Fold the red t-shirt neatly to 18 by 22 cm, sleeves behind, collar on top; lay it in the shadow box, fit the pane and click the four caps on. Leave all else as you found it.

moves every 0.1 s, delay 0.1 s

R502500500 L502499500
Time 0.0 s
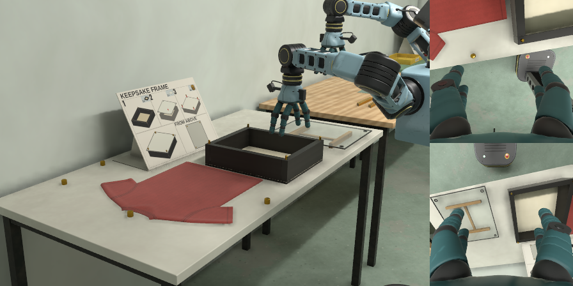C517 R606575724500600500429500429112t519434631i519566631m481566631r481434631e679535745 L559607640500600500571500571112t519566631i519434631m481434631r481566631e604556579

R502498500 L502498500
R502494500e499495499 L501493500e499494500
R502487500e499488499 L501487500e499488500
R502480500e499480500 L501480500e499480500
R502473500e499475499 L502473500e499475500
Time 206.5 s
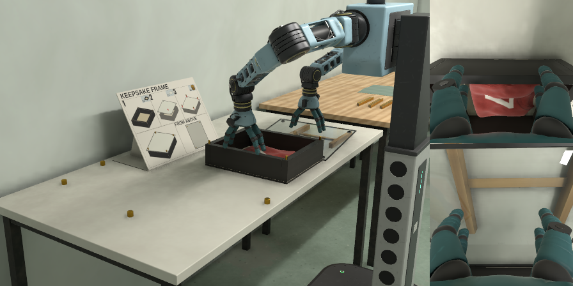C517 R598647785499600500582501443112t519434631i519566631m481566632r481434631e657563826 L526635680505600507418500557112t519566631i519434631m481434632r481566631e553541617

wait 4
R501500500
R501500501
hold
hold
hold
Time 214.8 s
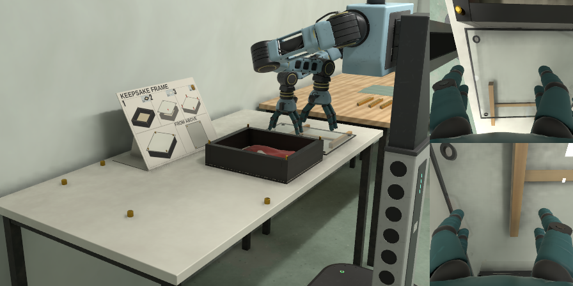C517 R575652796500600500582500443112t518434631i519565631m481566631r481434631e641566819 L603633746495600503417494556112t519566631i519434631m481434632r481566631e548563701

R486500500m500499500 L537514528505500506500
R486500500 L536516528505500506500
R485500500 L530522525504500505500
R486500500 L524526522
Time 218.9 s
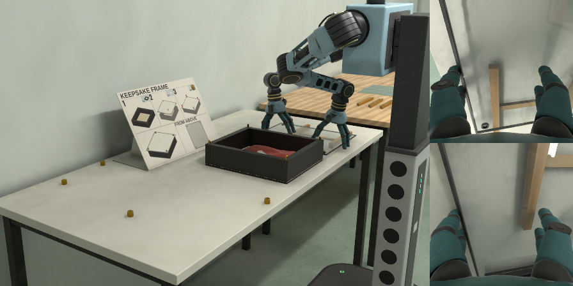C517 R569654795513599490581484444112t519431630i519565631m481566631r481430630e631569812 L618654761486599509419484556112t519566631i519429629m481430629r481566631e568573714

Rt499504502 Li500506502m500505503
Rr500506503 Li500508503m500507504
R503500497t499507503r500508503 Li500510504m500509504
R504500496t500508504 L496500501i500511504m500511504
Rt500509504r500510504 Li500512504m500512504
Rt500510504r500510504 Li500513505m500512504
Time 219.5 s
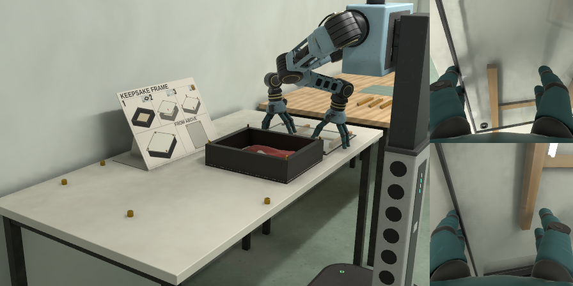C517 R569654795513599491581484444112t518429629i519566631m481566631r481429629e631569812 L618654762487599509419484556112t519566631i519429629m481429629r481566631e568573714

Rt500511504r500511504 Li500513505m500513505
Rt500512505r500512505 Li500514506m500514505
Rt500512505r500513505 Li500515506m500515505
Rt500513505r500514505 Lt500501499i500516506m500516505
Rt501514505r500514505 Li500517506
Rr500515505 Li500518506m500516506
R504501497t500515505r500515505 L496499501i500519506m500517506
R502501497r500516505 L497499500i500519506
R501501498t500515504 L499500499t500499501i500520506m500518506
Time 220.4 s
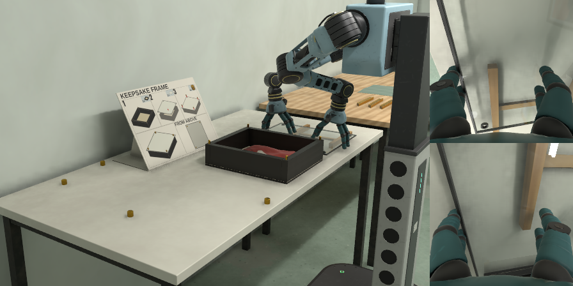C517 R569654795512599491582485444112t519432630i519567631m481566631r481432630e631569812 L618654761487599509419484556112t519567630i519431630m481431630r481566631e568573714

R500501499t500515504r500516505 L500500499
R499501498 L500500498m500517505
R499500497 L498500497i500517505
R498500495t500510503i500499500r500511503 L496500495
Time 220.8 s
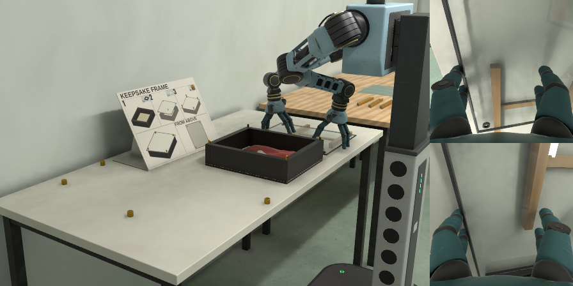C517 R568654796513599491582484444112t519437632i519567631m481567631r481437632e630569811 L619654761487599509419484556112t519566631i519436632m481436632r481566631e568574714

R498500492t500508503 L493500494i500513504m500512503
R497500490t500507502r500508502 L491500492m500510503
R496500488t500505502r500507502 L490500492i500510502m500508502
R497501488r500506502 L490500492i500509502m500507502
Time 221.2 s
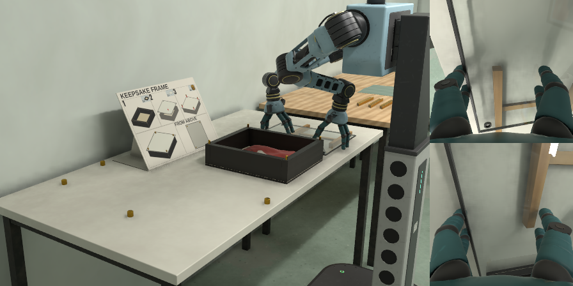C517 R567654795513599491581484444111t519439633i519566631m481567631r481438632e629569810 L618654759487599509419484556111t519566631i519439633m481439633r481566631e566574713

R498500489t500504501r500505502 L490500494i500508502m500506502
R500500490t500503501r500504502 Li500507502m500505502
L493500497i500506502m500505502
Rt499503501r500505501 Li500506502m500505502
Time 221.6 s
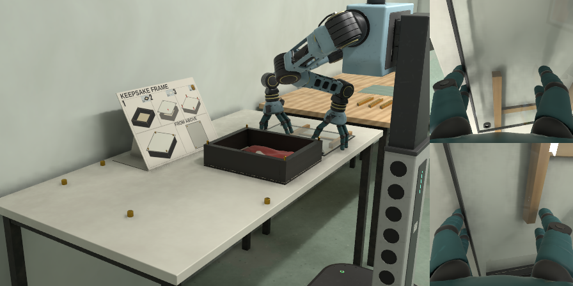C517 R566654793513599491581484444112t519437632i519566631m481567631r481436632e628569809 L617654757487599509419484556112t519566631i519438632m481437632r481566631e565573712

Rt499503501r500505501 L496500499i500506502
Li500506502m500505502
Rt499503501 Li500506502m500505501
Rr500504502 Li500505502
R501500495t499503501 L496501499m500505501
R502500495 L496500500500500500500
Li500505501m500504501
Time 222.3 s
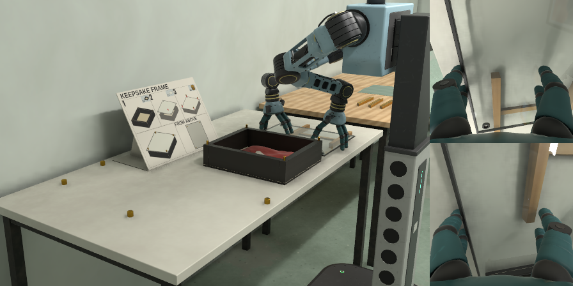C517 R566654792513599491581484444112t518435631i519566631m481567631r481434631e628569809 L616654757487599509419484556112t519566631i519435632m481435631r481566631e564573712

R503500496t500503501i500501500 L496499501
R504500497 L497499503
R506500499r500505502 L499499505m500505502
R507500501r500506502 L501499507
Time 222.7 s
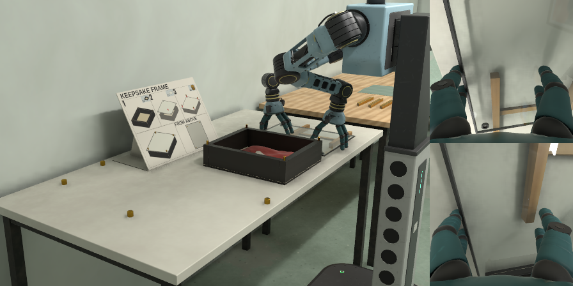C517 R566654792512599491581484444112t519433631i519567631m481567631r481433631e629569810 L616654758487599509418484556112t519566631i519433631m481433630r481566631e565573712

R508500503t500504502i500499500 L502499508
R509500505 L503499510i500507503m500507503
R510500506t500505503 L503499511
R510500507t500506503r500508502 L503499511i500508504m500508504
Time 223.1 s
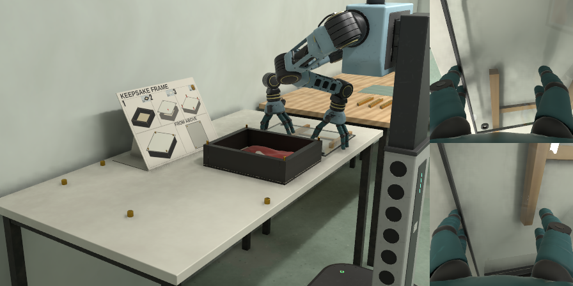C517 R568654794513599491582484444112t518432630i519566631m481567631r481432630e630569811 L617654760487599509418484556112t519566631i519432630m481432630r481566631e567573713

R510500507t500507503 L503499510i500510504m500509504
R510500506t500508503r500509503 L503500509m500510504
R509501505r500509503 L502500509i500512504m500511504
R508501503t500509502 L501500508m500512504
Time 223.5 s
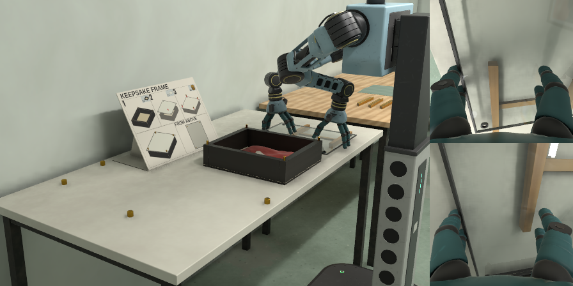C517 R570654797512599491582485444112t518432631i519566631m481567631r481432630e632569813 L619654763487599509419484556112t519566631i519431630m481431630r481566631e569574715

Rr500510503 Li500513504m500513504
Rt500509503r500510504
R504500497t500509503 Li500513505m500513504
Rm500499500 Li500513505m500513504
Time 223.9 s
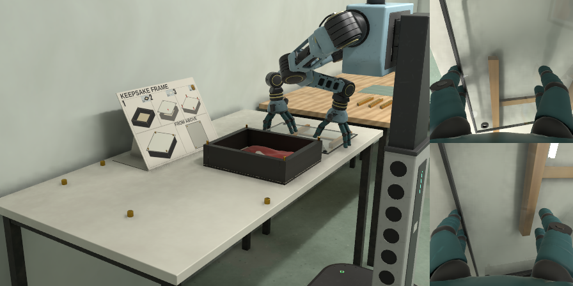C517 R571654798512599491582484444112t518433630i519566631m481566631r481432630e633569813 L620654764487599509419485556112t519566631i519432630m481432630r481566631e570574715

Rr500511504 Li500514505
Rt500510504 Lm500514504
R503500498r500512504 L497500501i500515505
R501500499 L499499499
R499500500r500512504 L501499498i500516505m500514505
R497500501t500510503r500512504 L502499497i500515504
R496500502 L503499496
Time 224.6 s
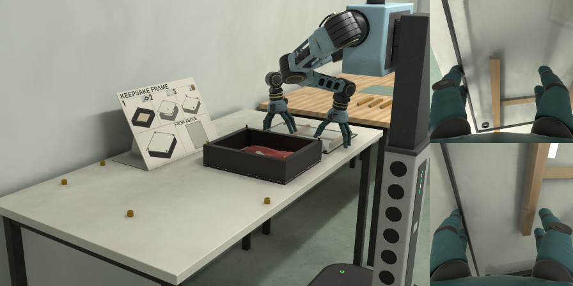C517 R570654799513599491582484444112t518435631i519566631m481566631r481434631e633569813 L621654764487599509419484556112t519566631i519434631m481435631r481566631e571574716

R495500502t500507502 L504500496e501504497
Rt500504501r500506502 L503500496i500509502m500507502e502506496
R498499501t500501501r500503501 Li500505501m500505501
Rt500499500r500501500 Li500502501m500502501
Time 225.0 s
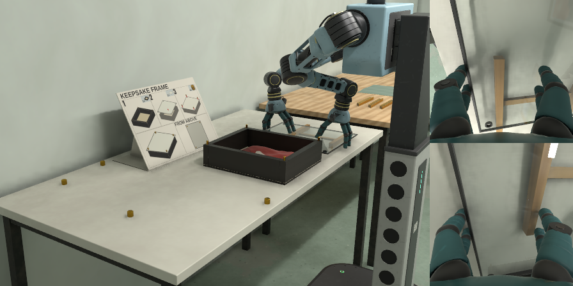C517 R569654800513599490581484444108t518441633i519566631m481566631r481442634e631569812 L622654763487599509419484556107t519566631i519443634m481442634r481566631e571575715

Rt500497499r500499500 Li500499500m500499500
Rt500494498r500497499 Li500498500m500497499
Rt500494498r500494498 Li500497499m500496499
Rr500494498 Li500496499m500495498
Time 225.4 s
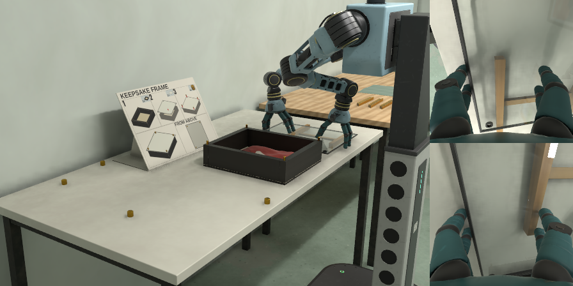C517 R569654800513599490581484444112t518437632i519566631m481566631r481440633e631569812 L622654763487599509418484556108t519566631i519441633m481441634r481566631e571576714

R499499497r500495498 L500500498i500495498m500495498
R498499495 L499499496i500495498m500496498
R496500492 L497499493i500496499m500497499
R495500490 L495499491i500497499
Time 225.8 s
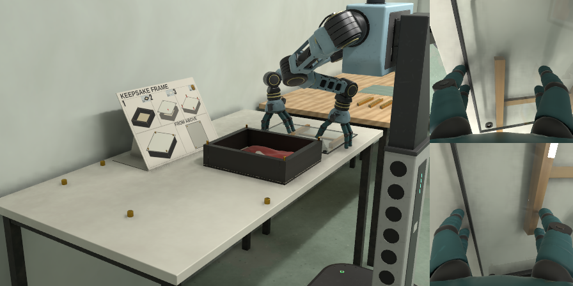C517 R568654799513599490581484444112t518434631i519566631m481566631r481435631e631569811 L622654762487599509419484556112t519566631i519436632m481435632r481566631e571576714

R494500490 L494500490
R495499490 L494500491
R496499492 L496500493
hold
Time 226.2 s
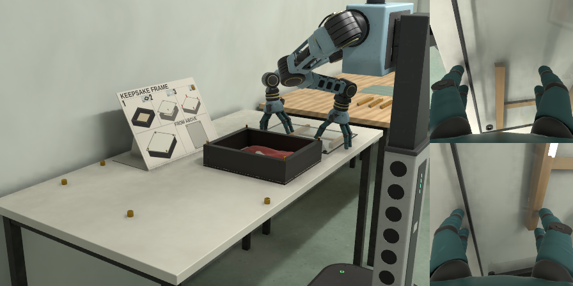C517 R566654797513599490581484444112t518434631i519566631m481566631r481434631e629569810 L620654760487599509418484556112t519566631i519434631m481434631r481566631e568575713

L499500497
hold
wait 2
R501499498 L499499500
R504499496 L497499502
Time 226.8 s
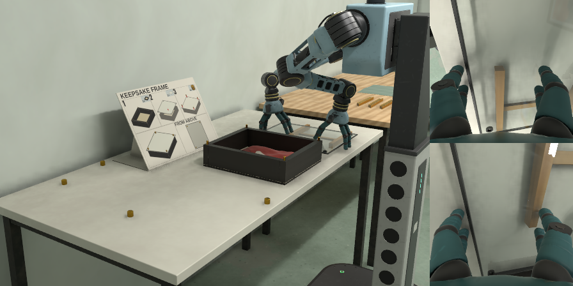C517 R566654796513599490581484444112t518434631i519566631m481566631r481434631e629569809 L620654759487599509419484556112t519566631i519434631m481434631r481566631e568575712

R506499495 L495499503
R508500494 L494499504
R508500493 L493500504
R508500493 L492500504
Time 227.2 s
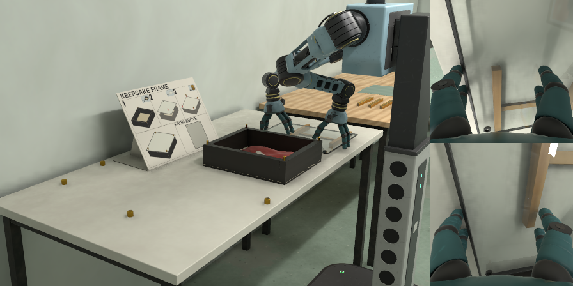C517 R567654795513599491581484444112t518434631i519566631m481566631r481434631e630569811 L618654760487599509419484556112t519566631i519433631m481433631r481566631e567575712

R508500493 L492500504
R507500494 L493499504i500504502
Rt500505502r500505502 Li500507503m500507503
R505500496t500508503r500507503 L495499502i500510504m500510504
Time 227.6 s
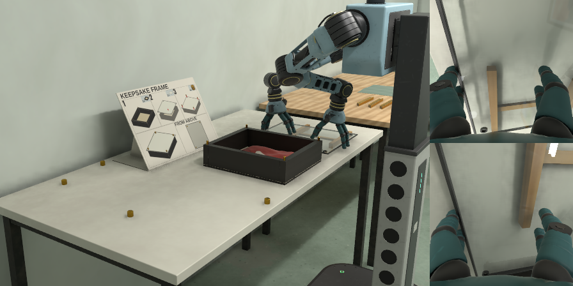C517 R569654794512599491581484444112t518428629i519566631m481566631r481428628e631569811 L617654761487599509419484556112t519566631i519426628m481426628r481566631e567575712

R505500495t500510504r500509504 Li500512505m500512505
R505500495t500511504r500511505 L495500502i500514506m500514505
R506500495t500512504r500512505 L494500502i500516506m500516506
Rt500513505r500514506 Li500517507m500517506
R506500494t500514506r500515506 L494499502i500519507m500519507
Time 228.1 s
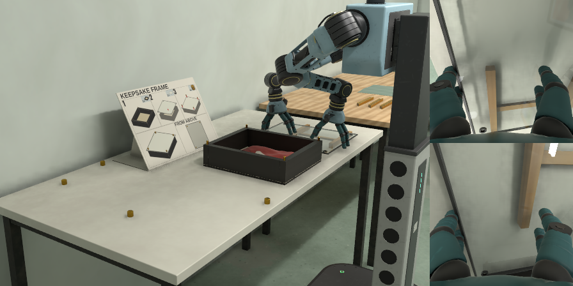C517 R569654794512599491581485444112t518428628i519566631m481566631r481427628e632569812 L617654761487599509419485556112t519566631i519426627m481426627r481566631e567575712

Rt500516506r500517506 L494499503i500521508m500521508
Rt501517506r500518507 Li500523508m500522508
R505501494500500499500t501518506r500519507 Li500524508m500524508
Rt500519507r500520507 Li500526508m500525508
R506501494t500519507r500521507 Li500527509m500527509
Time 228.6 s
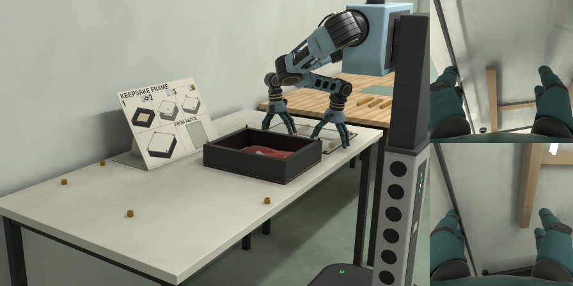C517 R569654794512599491581485444112t519429629i519566631m481566631r481429629e632569812 L617654761488599509419485556112t519566631i519426628m481427628r481566631e567575712

Rt500520507r500522507 Li500528509m500528509
Rt500521507r500522507 Li500530509m500529509
Rt500522507r500523507 Li500530509m500530509
R506501494r500524507 Li500531508m500531508
R506500494t500523506r500524507 L492499503i500532508m500531508
Rt500523506r500524507 Li500533508m500532508
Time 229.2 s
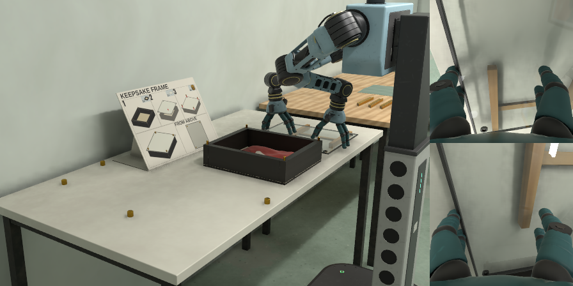C517 R569654794512599491581485444112t519431630i519566631m481566631r481430630e632569812 L617654761488599508419485556112t519566631i519429629m481429629r481566631e567575712

R506499493t500523506r500525507 L492498503i500533508m500533508
R506498493 L492497503i500534508m500533508
R506497493t500522506r500524506 L492495503i500534508m500533508
R506496493r500524506 L491495503m500533507
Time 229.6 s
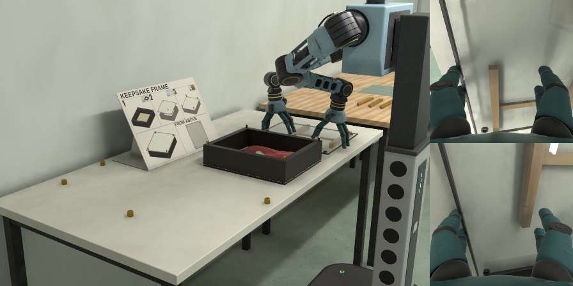C517 R568653794512599491581485444112t519433631i519566631m481566631r481433631e631569812 L618653761488599509419485556112t519566631i519432630m481432630r481566631e567575712

R506496494 L491494503i500533507
R506496494t499522506r500524506 L491495503m500532506
R506497494 L492494504
R506497494r500524506 L492494504i500532506
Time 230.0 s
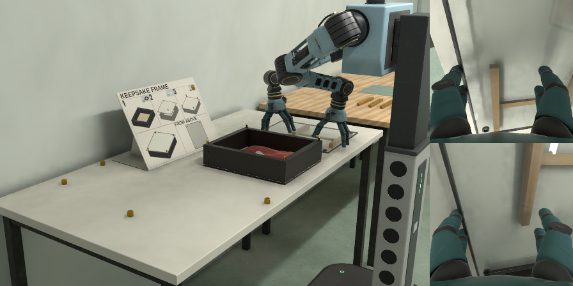C517 R568652795512599491581485444112t518434631i519566631m481566631r481433631e631568812 L618652760488599509419485556112t519566631i519434631m481434631r481566631e566574712

R506496494 L493494504
R506496494r500524505 L492495503
R506496494t500521505 L492495503
R506497494 L492495503
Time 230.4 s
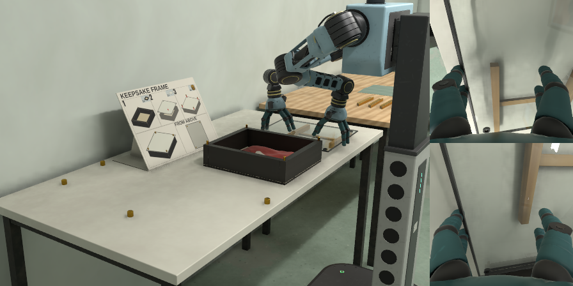C517 R568650795512599491581485444112t518435632i519566631m481566631r481435631e631568812 L618650760488599509419485556112t519566631i519435632m481436632r481566631e566574712

Rt500519505r500522505 Li500530505m500528505
Rr500521505 Li500529505
hold
Rt501518504r500520505 Li500528505m500526505
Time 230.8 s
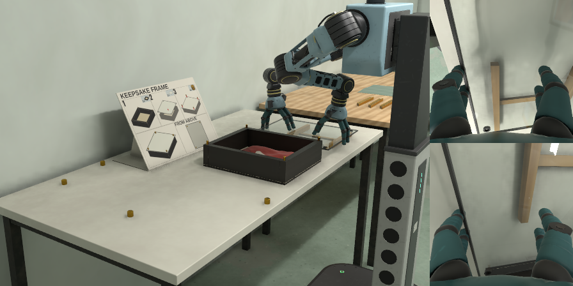C517 R568649795512599491581485444112t518436632i519566631m481566631r481436632e631568813 L618649760488599509419485556112t519566631i519436632m481436632r481566631e566573713

Rt501517504 Li500527505
Rr500520505 Lm500525505
R507500493r500519505 Li500526505
R506499493t500517504 L492497503m500524505
R506496494t500516504 L493495503i500525505
